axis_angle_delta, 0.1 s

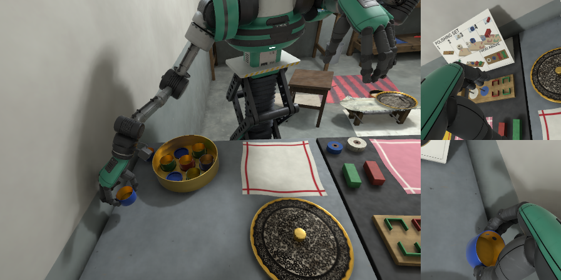R 375 -669 74, -1 0 -100, 47 -88 0, 46, tips 15 13 124, 24 75 126, 6 75 125, -10 40 61, -21 40 55. L 492 -75 385, 0 0 -100, -100 0 0, 96, tips 15 12 123, 21 -106 124, 4 -106 125, -13 -107 122, -28 -104 102. Base. Camera 838 -465 586, -75 15 -64, 29 95 -12

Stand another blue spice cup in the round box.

right position: -2.8 3.0 2.7; rotation: 0.04 0.07 -1.00 3.5; gripper: 3.2; thumb: 0.1 1.2 -0.2; index: -0.1 -0.5 -0.1; middle: 0.0 -0.7 -0.2; ring: 0.0 0.1 -0.3; little: 0.0 0.0 -0.1
left position: 0.0 0.0 0.0
base: 0.0 0.0 0.0
